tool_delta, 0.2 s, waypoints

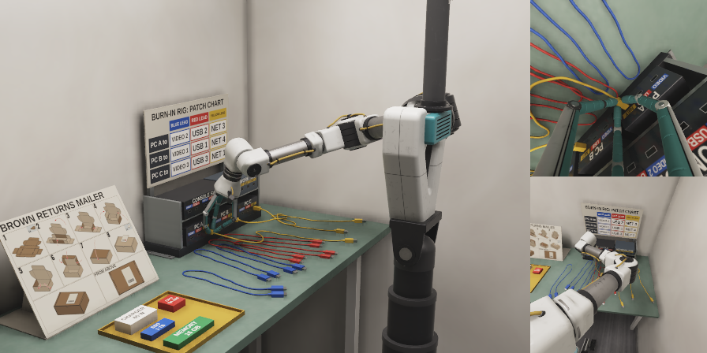R -173 723 2132, -32 92 21, -88 -37 29, 9, tips 0 -9 199, 13 6 201, -9 3 199. Base. Camera 781, 0 25 97, 100 0 0

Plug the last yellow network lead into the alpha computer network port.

R499508503498500500501t500519493i474494490m519501495 B500500500
